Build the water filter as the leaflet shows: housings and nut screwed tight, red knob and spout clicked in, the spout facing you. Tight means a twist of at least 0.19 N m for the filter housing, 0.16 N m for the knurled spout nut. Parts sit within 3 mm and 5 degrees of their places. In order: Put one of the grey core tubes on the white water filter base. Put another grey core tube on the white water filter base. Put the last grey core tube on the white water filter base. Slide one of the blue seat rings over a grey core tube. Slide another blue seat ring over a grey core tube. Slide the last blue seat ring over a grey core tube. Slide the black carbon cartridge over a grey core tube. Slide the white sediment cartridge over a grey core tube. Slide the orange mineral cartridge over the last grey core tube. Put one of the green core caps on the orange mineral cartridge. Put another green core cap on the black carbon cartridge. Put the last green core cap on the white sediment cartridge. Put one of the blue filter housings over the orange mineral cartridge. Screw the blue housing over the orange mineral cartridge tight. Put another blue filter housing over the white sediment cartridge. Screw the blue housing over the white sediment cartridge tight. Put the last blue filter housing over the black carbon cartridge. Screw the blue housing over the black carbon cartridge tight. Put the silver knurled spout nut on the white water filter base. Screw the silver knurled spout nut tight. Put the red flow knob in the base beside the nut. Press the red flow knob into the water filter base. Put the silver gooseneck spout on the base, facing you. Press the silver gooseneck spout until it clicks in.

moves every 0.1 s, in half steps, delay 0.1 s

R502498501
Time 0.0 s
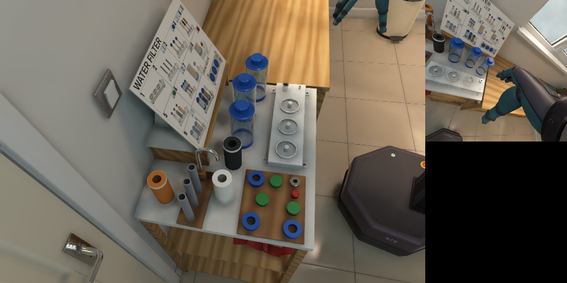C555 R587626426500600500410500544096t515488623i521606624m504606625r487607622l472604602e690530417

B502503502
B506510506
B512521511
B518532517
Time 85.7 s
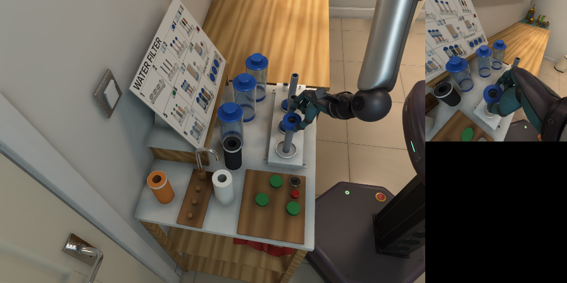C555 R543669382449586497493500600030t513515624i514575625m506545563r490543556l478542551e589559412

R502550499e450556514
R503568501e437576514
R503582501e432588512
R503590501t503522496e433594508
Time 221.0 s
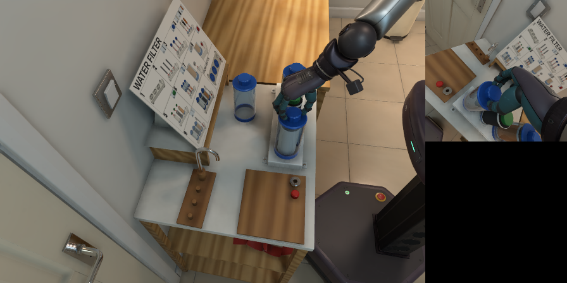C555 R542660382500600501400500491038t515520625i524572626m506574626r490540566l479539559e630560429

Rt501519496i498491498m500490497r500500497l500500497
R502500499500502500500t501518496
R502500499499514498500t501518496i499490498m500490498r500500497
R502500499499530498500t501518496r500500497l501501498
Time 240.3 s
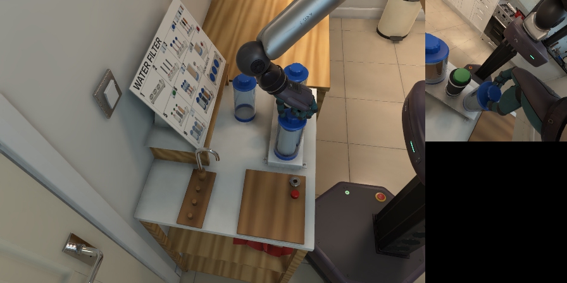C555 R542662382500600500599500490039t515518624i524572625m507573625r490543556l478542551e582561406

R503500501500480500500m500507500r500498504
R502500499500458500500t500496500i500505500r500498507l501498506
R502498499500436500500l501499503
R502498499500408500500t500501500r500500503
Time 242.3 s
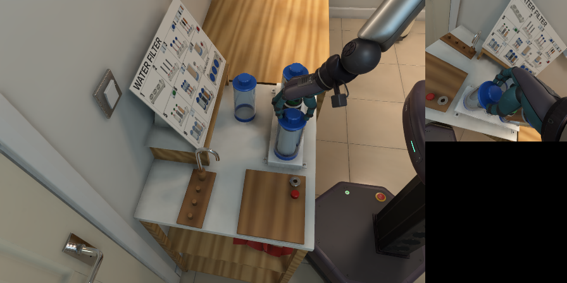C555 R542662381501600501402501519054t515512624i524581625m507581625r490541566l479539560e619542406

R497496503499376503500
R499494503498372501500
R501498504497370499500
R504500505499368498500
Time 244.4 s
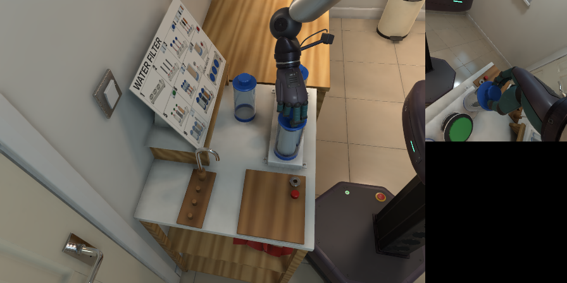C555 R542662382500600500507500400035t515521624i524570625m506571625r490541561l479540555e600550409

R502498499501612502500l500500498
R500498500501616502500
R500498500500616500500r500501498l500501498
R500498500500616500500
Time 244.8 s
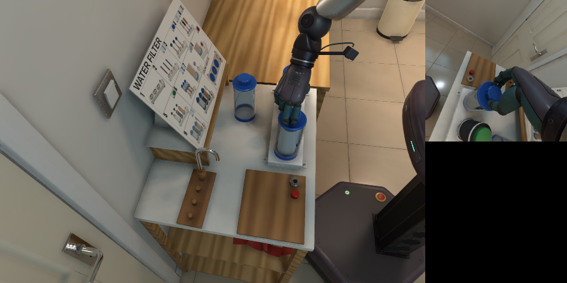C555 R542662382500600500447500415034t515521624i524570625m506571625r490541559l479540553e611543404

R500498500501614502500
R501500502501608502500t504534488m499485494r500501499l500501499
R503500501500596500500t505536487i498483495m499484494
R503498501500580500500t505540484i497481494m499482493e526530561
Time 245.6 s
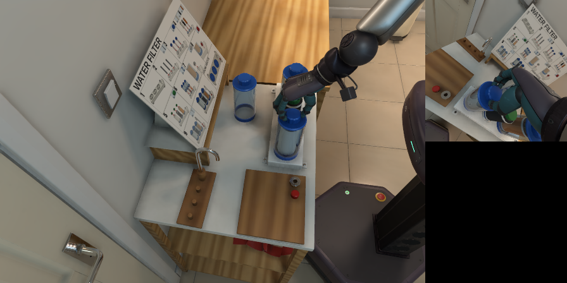C555 R542662381500600499401500511034t513522624i524570625m506571625r490543556l478541551e621544409

R503498503502558499500t509542482m499478491
R503498503500560500500
R503498503500556500500t512542482
R504498505500544500500
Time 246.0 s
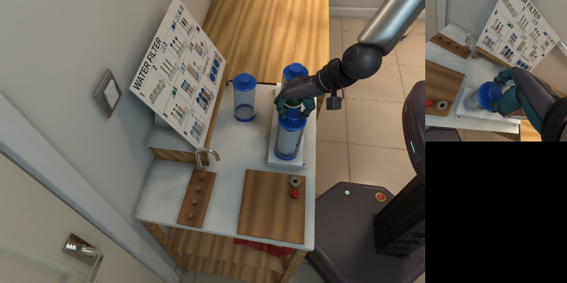C555 R541662381500600500410500543033t509523624i525569625m506572625r489543556l478541551e615545408

R506498504502532499500t514542482
R503498501500496500500
Rt518542482
R505498503t520542482
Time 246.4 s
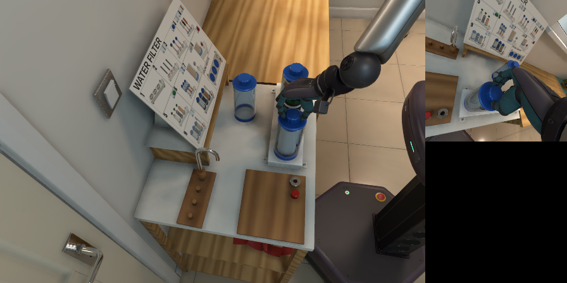C555 R541662381499600500419499559032t506523623i525568625m506572625r489543556l478541551e610545406

hold
hold
R502500499500500500500t518542481i495478492m499477490
hold
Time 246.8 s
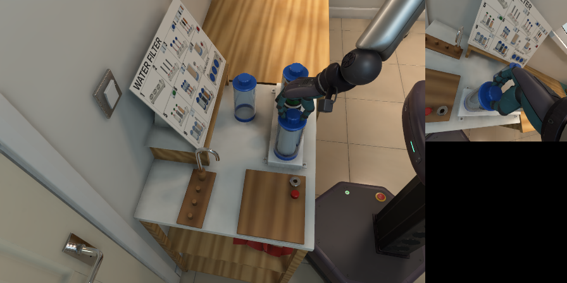C555 R541662381499600500416500554033t509523624i525569625m506572625r489543556l478541551e612545407

Rt519543480
hold
R502498499500500500500
Rt520543480
hold
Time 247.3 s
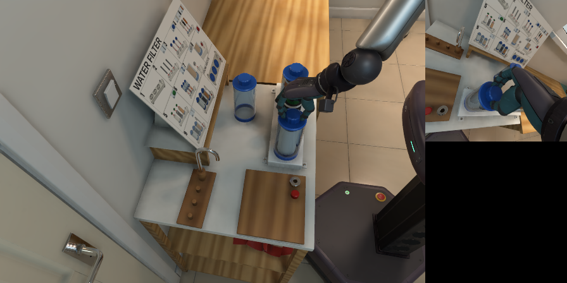C555 R541662381499600500415500552033t509523623i524569625m506572625r489543556l478541551e612545407

hold
Rt519542481m500478491
Rt511521495i498489497m500489497
R503498501t500499500i500501500m499500500
Rt500498500i500502500m499502500
R503498501500504500500t500496500i500504500m500504500
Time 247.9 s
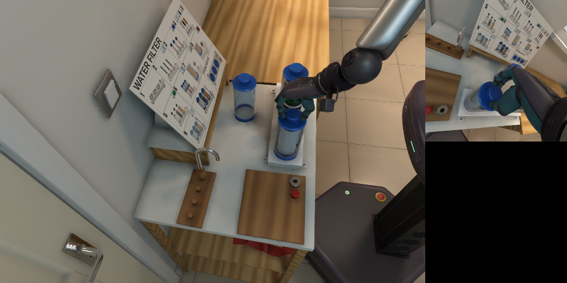C555 R541662381499600499414500552035t509522624i525570625m506573625r489543556l478541551e613545407

Rt503488500i499512500m500511500r500499502l500499501
Rt505488500i499514500m501512500r501497504l500499503
R502500499t505493500i499508500m501506500r500498506l501497504
R502496499t503500500i500501500m501499500r500499503l501499505
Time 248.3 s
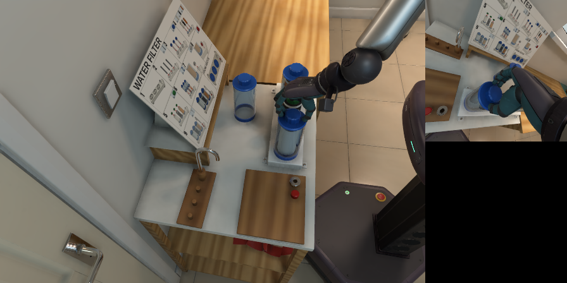C555 R541662381499600499415500553055t511512624i524581625m506583625r490541558l478541552e612544406

R501476502r500500502
R495456510500502500500t501502501r500500505l501500503
R478446537500512500500l501499502
R462452563500524500500r500501503l500500502e520492491
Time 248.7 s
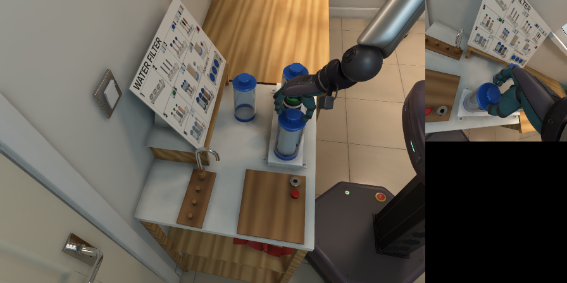C555 R541659382499600500415500553056t514511624i524582625m507582625r490540563l479539557e615542404

R444472592500534500500r500500501e491514524
R435490608500540500500t500499500i499501500m500501500l500500501e466532545
R430504614500542500500e452542552
R428508614502542499500
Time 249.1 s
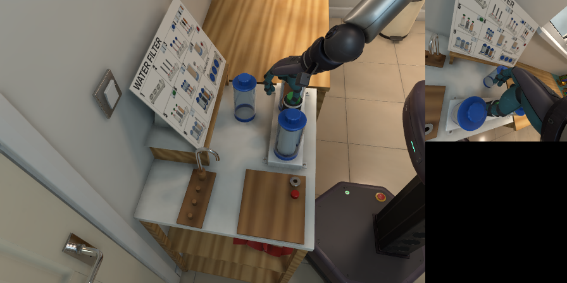C555 R533653395499600499425500567055t515512625i524582625m507582625r490540566l479539559e616543405

R430508614502540499500
R430508614502540499500
R435508608500540500500
R441510595500538500500
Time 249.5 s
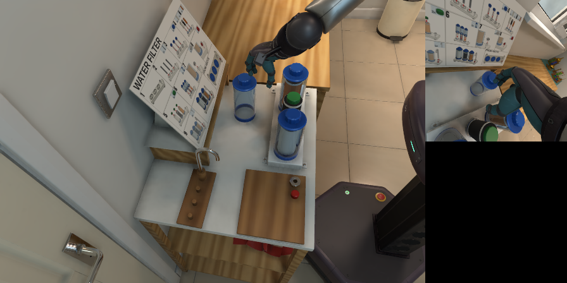C555 R520654414500600500444500583057t514511625i523583625m507583625r490540566l479539559e607551413

R458518569502528499500
R474526542
R490522520
R496512508
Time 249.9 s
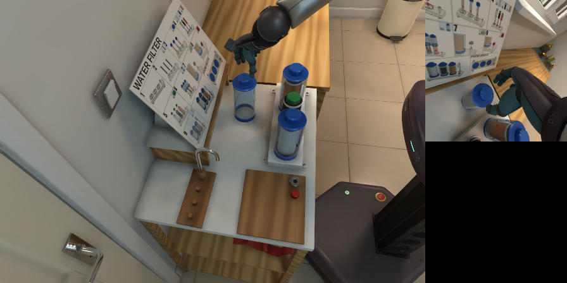C555 R511658428501600499460501591057t514511625i523583625m507583625r490540566l479539559e599558417

R501504502501500502500
hold
hold
hold
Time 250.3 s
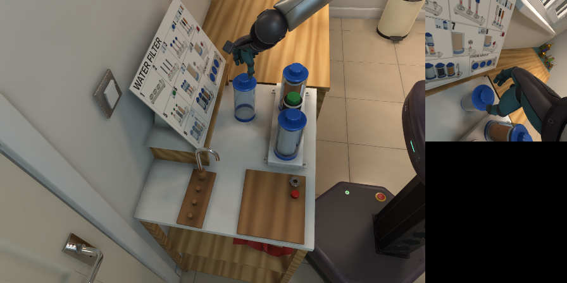C555 R511659429500600500460500592057t514511625i523583625m507583625r490540566l479539559e597559418

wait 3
R501518497t501503500i500498500m500498500
R501538497t501509499i500496500m500496499r500500498l500501498
R501554497t501505500i500498500m500497500r500500499l500501500
R501552497t501514498i500492499m500492499r500501498l500501498e480530517
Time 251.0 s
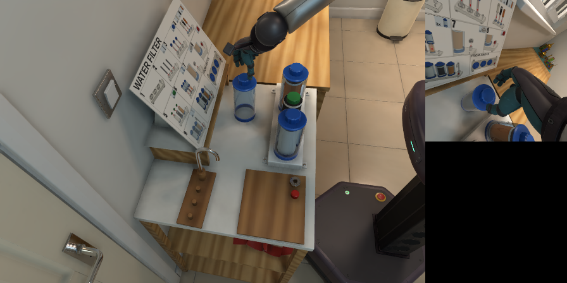C555 R511662429500600500460500592052t515514625i523581625m507581625r490540566l479539559e596561419

R501534497t500503500i500495500m500496500r500500501l500500501
R502516499t499503500i500495500m500495500
Rt499495501i500501501m500496501
R502500499
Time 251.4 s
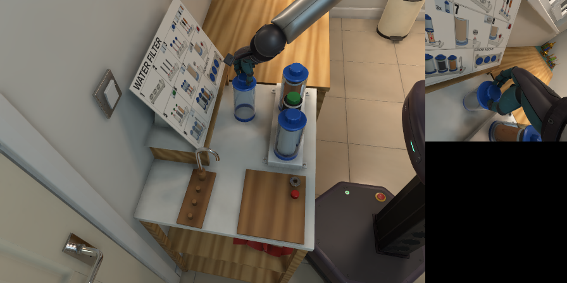C555 R510669429500600500460500592040t515521624i523575625m506575625r490540565l478539559e594564421

Rt500503500i500498500m500499500
Rt502521496i499489498m499493497r500500498l501500499
Rt503532491i499484496m499488495r500500497l501500497
Rt502524493i499488497m500489496
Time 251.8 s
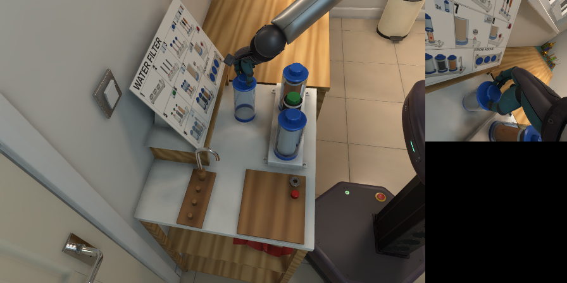C555 R510669429500600500460500592037t515521624i523574625m506573625r490540566l478539559e594565421

Rt502527492i499486497m500487496r500500497
Rt502526492r500500497l501500498
Rl501501498
R502494499r500500497l500501498
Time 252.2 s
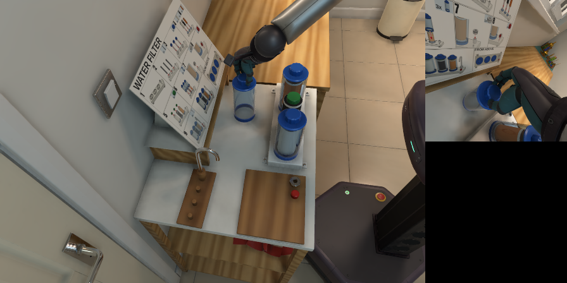C555 R510669429500600500460500592035t515523624i524573625m506572625r490540561l479540555e594565421

R502476499
R502450499r500501497l500500498
R502416499
R502390499l500501498
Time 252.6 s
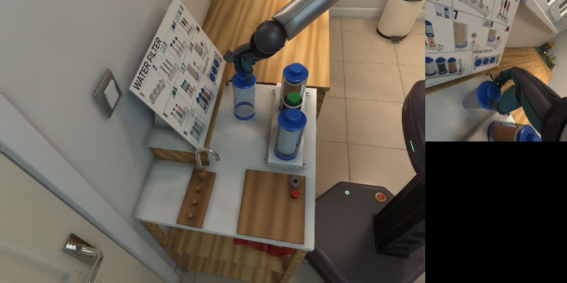C555 R510665429500600500460500592035t515523624i524573625m506572625r490540558l479540553e595563420

R502374499t502530490i498484496m500485495r499501498
R504368499t503534487i498482495m500483494
R512368492t503537485i498480494m499482493r500501499l500501499
R523370486500498500500r500502499e560452465
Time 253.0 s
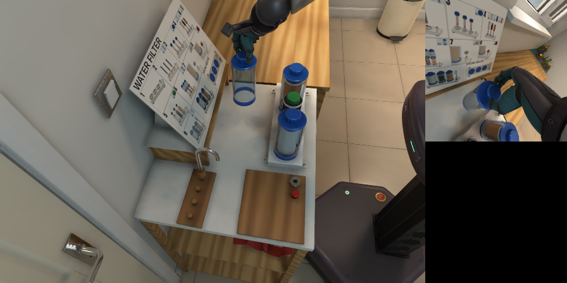C555 R511644429500600500460500592034t515523624i524573625m507572625r490541556l478541552e602554415

R544380473500486500500
R561394461500470500500
R576418450500454500500
R585440444500446500500e623448434
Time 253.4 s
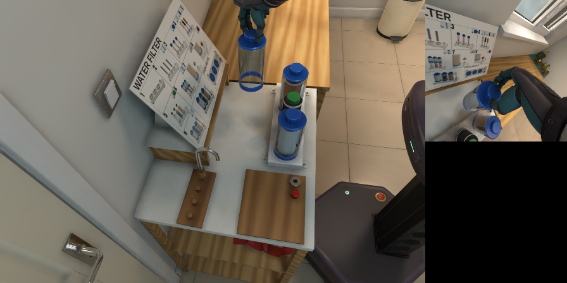C555 R518624424500600500451500587034t515524624i524573625m506572625r490543556l478542551e615545408

R586462442500446500500
R586476442499448498500e619490477
R586484442497450499500e623528533
R587484444497448499500e626562580
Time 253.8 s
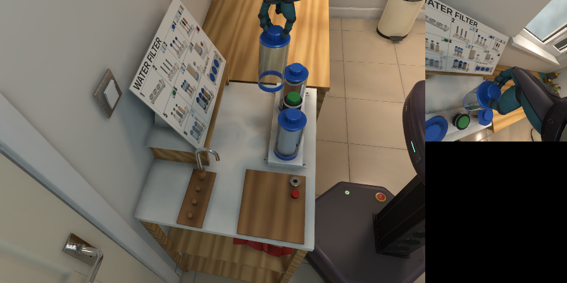C555 R532618414500600501426500568034t515524624i524573625m506572625r490543556l478542551e636538398

R584486449498450501500e619588604
R567502461499462503500e585588596
R544528473499478503500e546574582
R521558487e508560569
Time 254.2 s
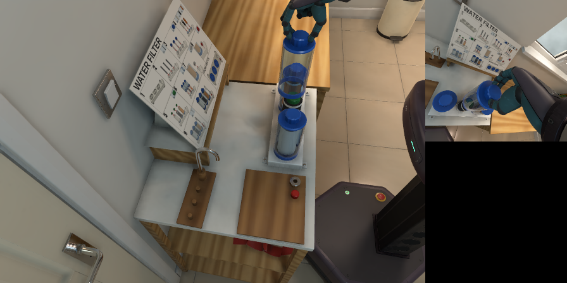C555 R545617406500600500411500546034t515524624i524573625m506572625r490543556l478542551e655549412

R506580494e484542554
R501594497e473522534
R501598497e468504517
R501598497e463498510
